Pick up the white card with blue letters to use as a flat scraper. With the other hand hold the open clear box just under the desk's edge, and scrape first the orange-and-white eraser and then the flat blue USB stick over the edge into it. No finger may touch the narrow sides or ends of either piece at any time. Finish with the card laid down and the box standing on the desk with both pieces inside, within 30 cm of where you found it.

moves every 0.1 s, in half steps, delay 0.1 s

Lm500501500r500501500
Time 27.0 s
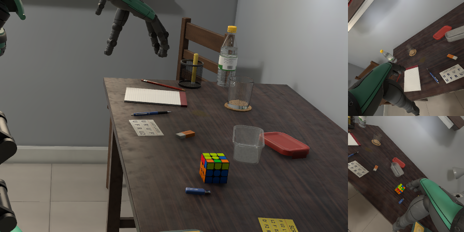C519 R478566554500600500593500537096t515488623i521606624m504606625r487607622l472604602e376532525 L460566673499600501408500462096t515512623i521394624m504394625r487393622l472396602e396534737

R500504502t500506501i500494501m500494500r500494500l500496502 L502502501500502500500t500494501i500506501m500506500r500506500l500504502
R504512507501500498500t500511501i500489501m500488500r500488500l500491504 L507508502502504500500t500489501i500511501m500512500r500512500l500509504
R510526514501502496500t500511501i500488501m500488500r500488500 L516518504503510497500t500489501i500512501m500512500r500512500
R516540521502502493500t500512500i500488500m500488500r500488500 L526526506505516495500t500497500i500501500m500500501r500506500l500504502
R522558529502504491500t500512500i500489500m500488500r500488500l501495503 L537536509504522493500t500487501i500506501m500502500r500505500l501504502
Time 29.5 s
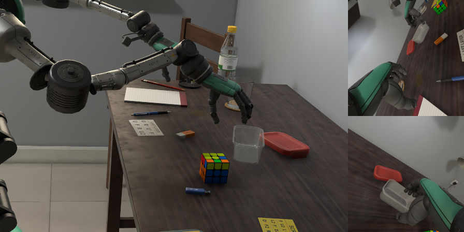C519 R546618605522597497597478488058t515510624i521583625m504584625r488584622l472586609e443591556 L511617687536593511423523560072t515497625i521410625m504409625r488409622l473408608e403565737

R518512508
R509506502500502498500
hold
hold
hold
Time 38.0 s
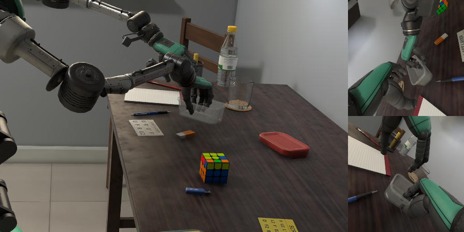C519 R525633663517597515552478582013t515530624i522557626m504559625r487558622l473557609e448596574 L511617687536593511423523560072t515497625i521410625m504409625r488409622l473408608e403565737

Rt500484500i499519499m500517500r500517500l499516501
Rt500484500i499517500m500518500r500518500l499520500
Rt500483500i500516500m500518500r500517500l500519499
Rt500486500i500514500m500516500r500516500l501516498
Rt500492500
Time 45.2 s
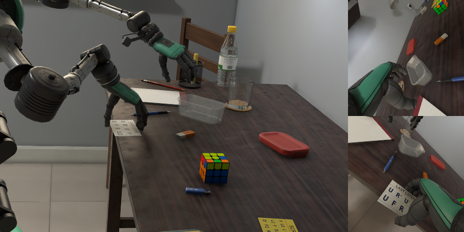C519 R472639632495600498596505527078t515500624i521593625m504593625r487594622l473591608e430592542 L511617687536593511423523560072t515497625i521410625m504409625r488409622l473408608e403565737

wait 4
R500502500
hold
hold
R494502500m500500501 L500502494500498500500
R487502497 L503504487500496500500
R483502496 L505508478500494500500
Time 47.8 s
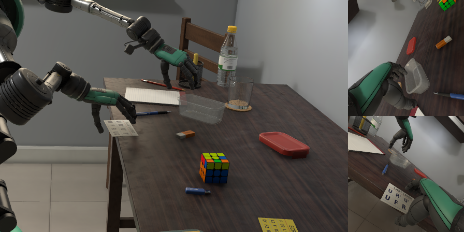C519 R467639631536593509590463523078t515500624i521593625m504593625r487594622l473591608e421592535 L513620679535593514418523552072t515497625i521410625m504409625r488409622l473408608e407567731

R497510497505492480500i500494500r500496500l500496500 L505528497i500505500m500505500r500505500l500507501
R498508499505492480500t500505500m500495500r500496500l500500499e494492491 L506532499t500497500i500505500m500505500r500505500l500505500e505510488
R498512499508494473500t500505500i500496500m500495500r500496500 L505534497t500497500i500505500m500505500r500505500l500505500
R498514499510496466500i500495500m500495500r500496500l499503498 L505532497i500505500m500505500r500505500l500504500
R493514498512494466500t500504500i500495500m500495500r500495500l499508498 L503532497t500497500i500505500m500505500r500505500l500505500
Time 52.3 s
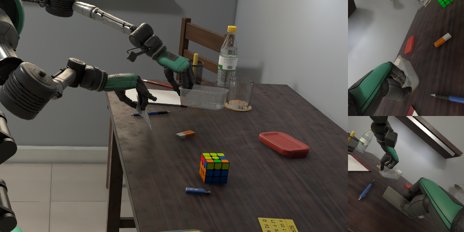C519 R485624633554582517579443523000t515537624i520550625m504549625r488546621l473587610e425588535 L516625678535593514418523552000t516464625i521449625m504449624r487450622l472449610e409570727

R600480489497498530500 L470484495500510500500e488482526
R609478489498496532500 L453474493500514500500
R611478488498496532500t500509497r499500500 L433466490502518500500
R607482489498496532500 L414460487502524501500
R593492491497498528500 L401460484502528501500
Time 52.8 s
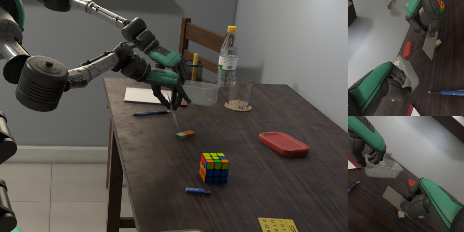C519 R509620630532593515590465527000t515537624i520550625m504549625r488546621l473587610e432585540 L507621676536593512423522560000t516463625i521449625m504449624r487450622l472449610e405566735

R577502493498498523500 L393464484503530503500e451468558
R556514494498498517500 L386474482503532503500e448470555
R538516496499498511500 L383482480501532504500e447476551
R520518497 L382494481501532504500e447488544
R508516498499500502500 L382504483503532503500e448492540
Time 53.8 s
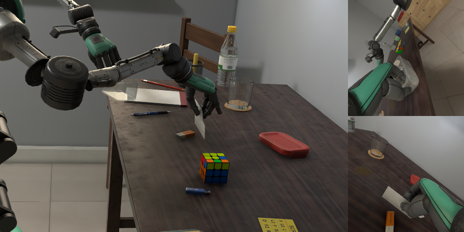C519 R527623629512598514594484529000t515537624i520550625m504549625r487546621l472587610e441587551 L453617666535593497462517591000t515463625i521449625m504449624r487450621l471449609e380559758

L433568474500522502500
Rt499509497i500491497m500497499r501499499 L455578470500516502500
L477586465500510502500
L494590460
L508592459
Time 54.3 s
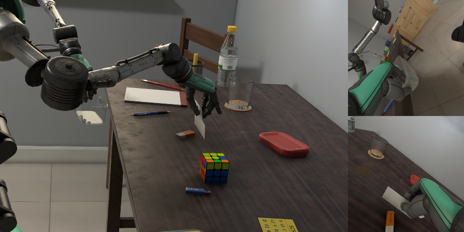C519 R527623629512598514594484529000t515537624i520550626m504549625r488546621l472587610e441587551 L438635659533594492478516596000t515463625i520449625m504449624r488450621l471449609e380569757

L516584457
L524572455
L531554451
L539538449
L539520451
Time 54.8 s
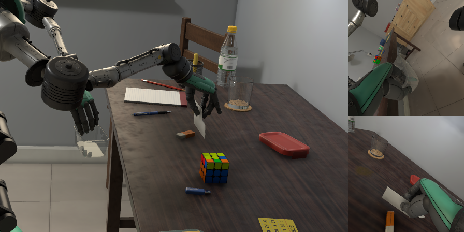C519 R527623629512598514594484529000t515537624i521550625m504549625r488546621l472588610e441587551 L442655648532594492478516596000t515463625i520449625m504449624r488451621l471449609e389585747

L537506458
Rr499500500 L531498467
L523496476e523492476
L513498486e515492486
Le505496495
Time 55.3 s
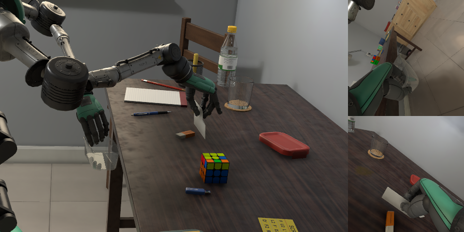C519 R527623629512598514594484529000t515537624i521550625m504549625r487546621l472588610e441587551 L450658638533594492478516596000t515463625i520449625m504449624r488451621l471449609e397588737

hold
hold
hold
R500500498r501499500
R501502496501502498500 Lt496486494r501502499
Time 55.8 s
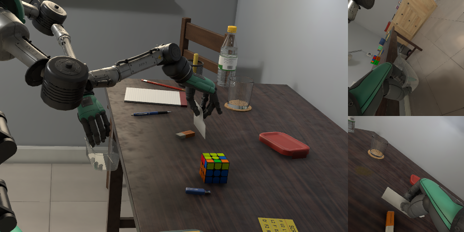C519 R527623629512598514594484529000t515537624i521550625m504549626r487546621l472588610e441587551 L451658638533594492478516596000t515463625i520449625m504449624r488451621l471449609e398587737

R500502492
R499504490
R501502487504500499500
R501504487504502499500
R501504487
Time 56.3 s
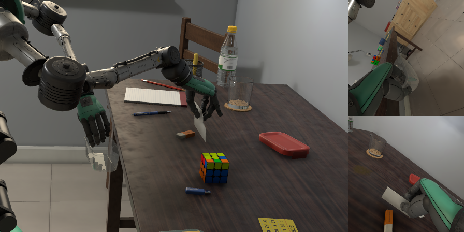C519 R527624626514598516594482528000t515537624i521550625m504549626r488546621l472588610e440587550 L451658638533594492478516596000t515463624i520449625m504449624r488450621l471449609e398587737

R500508492
R501510496501500498500
R500512500
R500510500
R500510500
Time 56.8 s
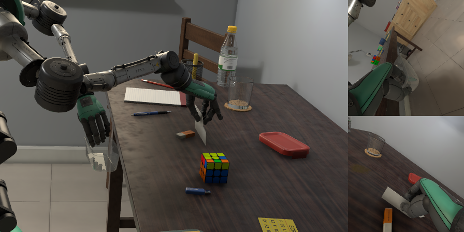C519 R528627625515597517594481527000t515537624i521550625m504549626r488546621l472589609e438588548 L451658638533594492478516596000t515463624i520449625m504449624r488450621l471449609e398587737

R500512500
R500500500
hold
Lt497486495r500501499l502502500
R500500500
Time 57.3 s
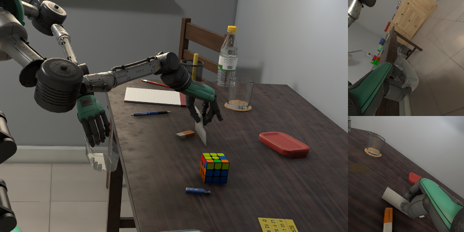C519 R528627625515597517594481527000t515537624i521550625m504549625r488546621l472589609e438588548 L451658638533594492478516596000t515463624i520449625m504449624r488450621l471449609e398587737

hold
hold
R498500499
R491496498
R481494497
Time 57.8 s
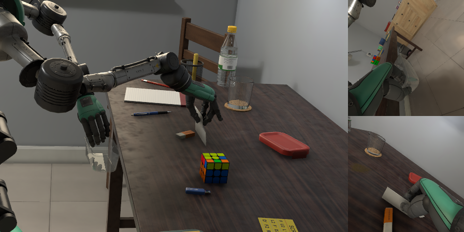C519 R527627625515597516594481527000t515536624i521550625m504549625r488546621l472589609e438588548 L451658638533594492478516596000t515463624i520449625m504449624r488450621l471449610e398587737

R466494494
R450496492
R440498491500500502500
R435498488499500504500 Li500504499m500501499l501502499
R433500488
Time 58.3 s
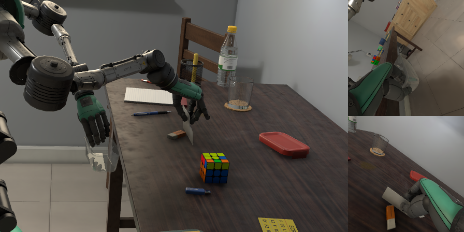C519 R517627623515597517594481527000t515536624i521550625m504549626r488546621l472589609e434585542 L451658638533594492478516596000t515463624i520449625m504449624r488450621l471449610e398587737

R433500488500500506500
R433500490498500509500
R435498490499500511500
R435498488499500511500
R435498488499498511500t499509497r500498499
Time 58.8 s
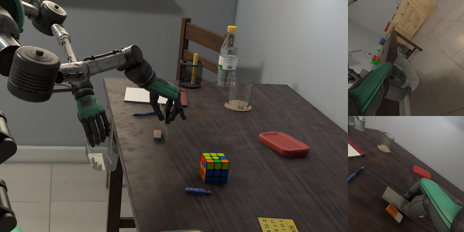C519 R500627620509598516595487527000t515536624i521550625m504549626r488546621l472589609e428578534 L451658638533594492478516596000t515464624i521449625m504449623r488450621l471450609e398587737

R437500489497498511500
R444500492498500509500
R457500492498500507500 Lt498486495r500501500
R472500495499500504500
R485500498
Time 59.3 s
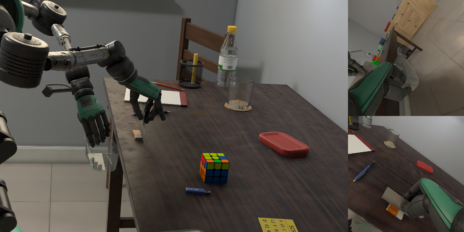C519 R486626618502599514596494527000t515536624i521550625m504549625r487546621l472589609e423570529 L451658638533594492478516596000t515464624i521449625m504449623r488450621l471449609e398587737

R496500499500500502500
hold
hold
hold
R496500499 L501498498
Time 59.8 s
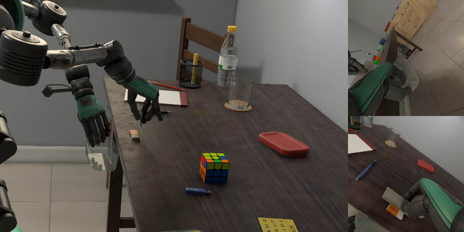C519 R485627618501599514596495527000t515536624i521550625m504549625r487546621l472589609e422569528 L451658638533594492478516596000t515464624i521449625m504449623r488450621l471449609e398587737

R489500499 L505498495
R481500497499500502500 L509498494
R474498496 L508500492
R472498495 L508500492
R470498495500500502500 L504498493
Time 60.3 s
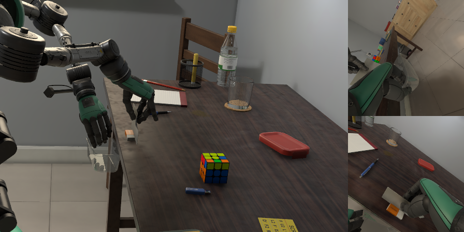C519 R481627617500599514596496527000t515536624i521550625m504549625r487546621l472589609e421567528 L453658636533594492478516596000t515464624i521449625m504449623r488450621l471449609e399587735

R469500493 L503498497
R467500494501500504500
R468500496
R472498495499500502500
R479500497
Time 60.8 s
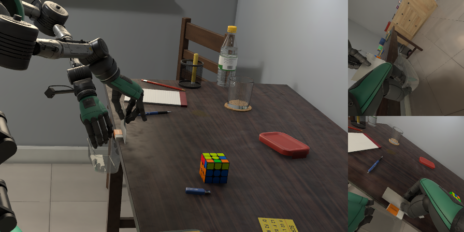C519 R474627616499599514596497527000t515536624i521550625m504549625r487546621l472589609e418561526 L453658636533594492478516596000t515464624i521449625m504449623r488450622l471450609e399587734

R485500498
hold
R498498499
hold
hold
hold
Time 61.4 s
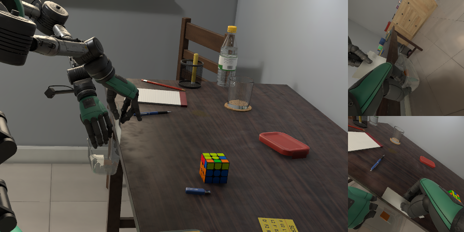C519 R471627615498599513596498527000t515536624i521550625m504549625r487546621l472589609e416558525 L453658636533594492478516596000t514464624i521449625m504449624r488448622l472450609e399587734

R504492499 L498500492
R511484495500502500500 L497502482
R523474484500506500500 L494506469498504499500
R532470471500510498500 L492510459498506499500t499487496m500502499r500504498l499500500
R540466455499514496500 L492512446
R548464438499520496500e471462491 L498510435498502499500
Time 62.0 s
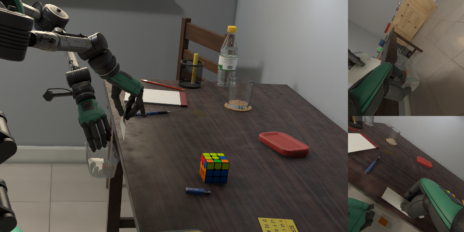C519 R475622612499599513597498524000t515536624i521550625m504549625r487546621l472589609e415556525 L452659630533594490480517597000t514464624i521449625m504449624r488448622l472451609e401590731

R553466418499526494500 L503504423
R554472406499528494500 L512498417
R550480398499530494500 L519490415498498500500
R548486397499530494500 L526484415498496500500
R543490394499528494500 L529482420500494498500e505528422
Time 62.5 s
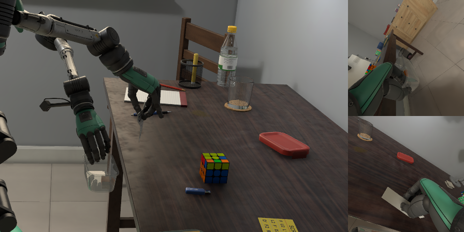C519 R488615592506599512600494503000t515536624i521550625m504549625r487546621l472589609e407545523 L454660612533594489481518597000t514464625i521449625m504449623r487449622l471451609e405595715

R538494389499528494500 L525486428500496498500e491540426
R533498386499528494500 L521492443e486540437
R529502387496526493500 L516494459e487528450
R531504389497526495500t500508497 L511498472e489520466
R534504392499526494500 L506498482e492514477
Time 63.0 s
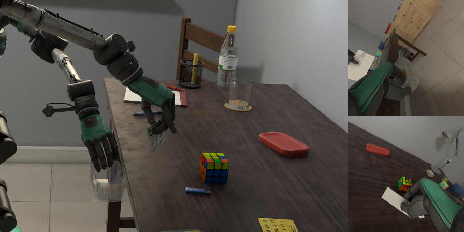C519 R498614564514599509597488479000t515536624i521550625m504549625r487546621l472589609e400537524 L460658595533594490478518596000t514464624i521449625m504449623r487449622l471451609e405602698

R544504396499526494500 L502498491e495508489
R552504404497524495500t500510497m501496498 L501498498
R563506416497520495500
R570510426499518494500
R568518441499516496500
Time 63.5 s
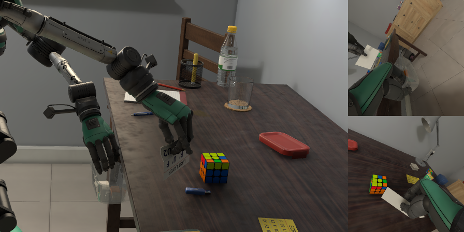C519 R509615539519598504590484460000t515536623i521549625m505548625r487546621l472589609e402540523 L461658593534594490478518596000t514464625i521449625m504449623r487449622l471451609e404604695

R559524456499514496500 Lt500486495l501500500
R544526472497510497500
R531524484
R515520494500502498500
R504516499
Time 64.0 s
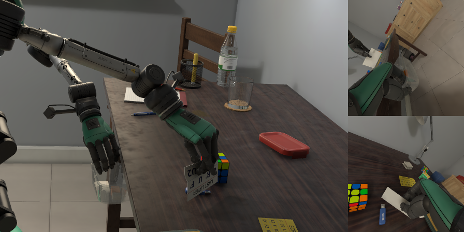C519 R522621528522598501585482451000t515536623i521549625m505548625r487546621l472589609e411551524 L461658593534594490478518596000t515464624i521449625m504449623r487449622l471451609e404604695

R500510500
hold
hold
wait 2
R498498500
R498496500
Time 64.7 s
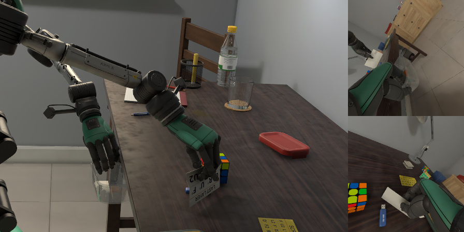C519 R523623528522598501585481451000t515536623i521549625m505548625r487546621l472589609e412553524 L461658593534594490478518596000t515464624i521449625m504449623r487449622l471451609e404604695

hold
hold
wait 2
R502502500
R503506497
R505510497
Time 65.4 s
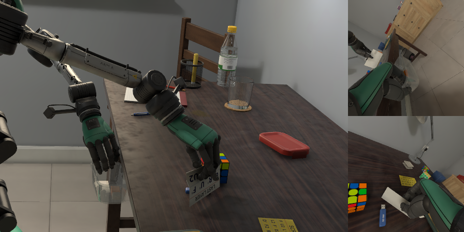C519 R523623528522597501585481451000t515536623i521549625m505548625r487546621l472589609e412553524 L461658593534594490478518596000t515464624i521449625m504449623r487449622l471451609e404604695

R503510497
R501510498
R500510498
R500510500
R500510500
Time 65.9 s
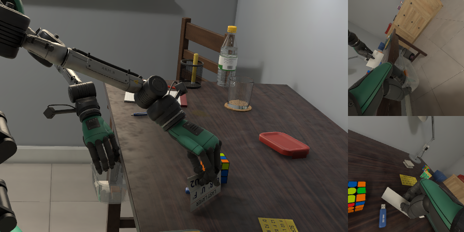C519 R524626527522598501585481451000t515536623i521549625m505548625r487546621l472589609e413554524 L461658593534594490478518596000t515464624i521449625m504449623r487449622l471451609e404604695

R500510500
R498512500
R498498500m500497499
hold
hold
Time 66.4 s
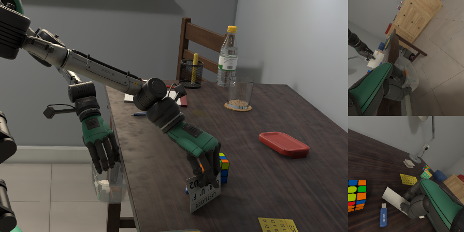C519 R524627527522598501585481451000t515536623i521549625m505548626r488545621l472589609e414555524 L461658593534594490479518596000t515464624i521449625m504449623r487449622l471451609e404604695

hold
hold
Lm500503498l502500500
R497500503
R486498512500500502500
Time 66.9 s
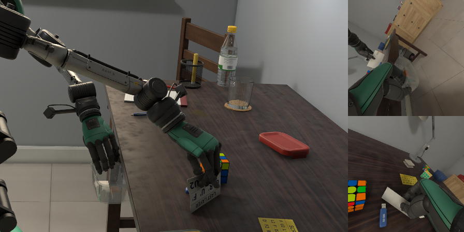C519 R524627527522598501585481451000t515536623i521549625m505548626r488545621l472589609e414555524 L461658593534594490478518596000t515464624i521449625m504450623r487449622l471451609e404604695

R471496522
R451496535500504500500
R442498542500510500500
R448498540500518500500
R461498533500528500500
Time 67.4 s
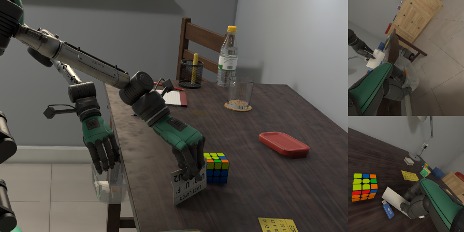C519 R514626534522598500583481447000t515536624i521549625m505548626r488545621l472589609e410549523 L461658593534594490478518596000t515464624i521449625m504450623r487449622l471451609e404604695

R472500528500536502500
R480500526500538502500
R484500527500540502500
R485498529498540500500
R483498537500536500500
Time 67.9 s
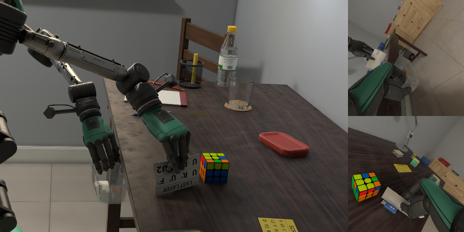C519 R508626541521598494563482424000t515536623i521549625m505548626r488545621l472589609e412552524 L461658593534594490478518596000t515464624i521449625m504450623r487449622l471451609e404604695

R479500547500528500500
R474500560500518502500
R472500567499510502500
R476500560
R482500542500500500500
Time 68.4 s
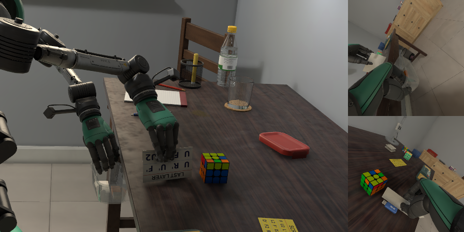C519 R502626554519598490548482414000t515536624i521549625m505548626r488545621l472589609e418562526 L461658593534594490478518596000t515464624i521449625m504450623r487449622l471451609e404604695

R491500521t501510498m500497498
hold
hold
hold
hold
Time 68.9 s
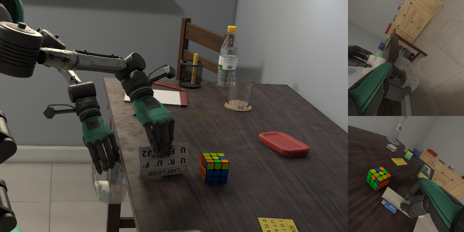C519 R501626558519598490548482414000t515536624i521549625m504548625r488545621l472589609e420564527 L461658593534594490479518596000t515464624i521449625m504450623r487449622l471451609e404604695

hold
R500500498
hold
R500500500
hold
hold
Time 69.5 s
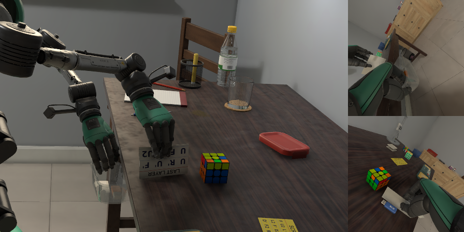C519 R501627558519598490548482414000t515536624i521550625m504548626r488545621l472589609e420564527 L461658593534594490478518596000t515464624i521449625m504450623r487449622l471451609e404604695

R497498503500494500500
R495500505500486500500 Lm501502499r501504498l502499500
R492500510500476500500
R489500513500468500500
R486498516500462500500
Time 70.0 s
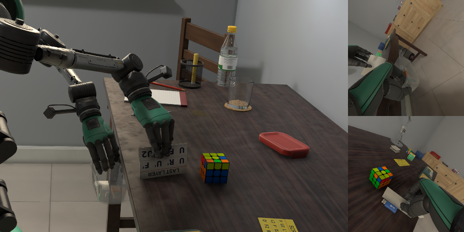C519 R500627559520598491555482419000t515536624i521550625m504548625r488545621l472589609e418562526 L461658593534594490478518596000t515464624i521449625m505450623r488449622l471450609e404604695

R485498514500460500500
R485498514500460500500
R483498513502460500500
R482498511502460500500
R482498511502460500500
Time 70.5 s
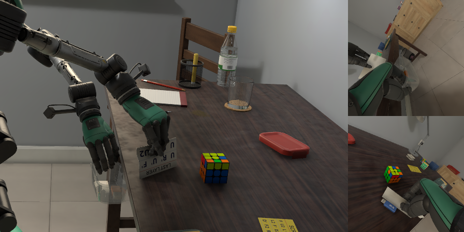C519 R497627563521598498579482442000t515536624i521550625m504548625r488545621l472589609e411550524 L461658593534594490478518596000t515463624i521449625m505450623r488449622l471450609e404604695

R480500509500460500500
R479500507500460500500
R481498507500460500500
R481498505502460500500
R480498503502460500500
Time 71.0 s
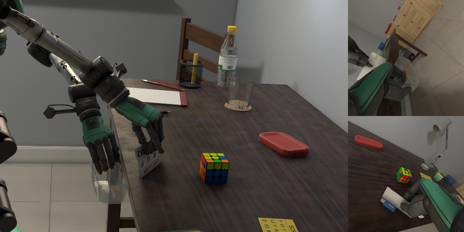C519 R492627566521598506594482472000t515536624i521550625m504548625r488545621l472589609e403539524 L461658593534594490478518596000t515463624i521449625m505450623r488449622l471450609e404604695

R480498503500460500500
R480498501500460500500t500510496
R477500500500462500500
R477498498502468500500
R475498498502476500500
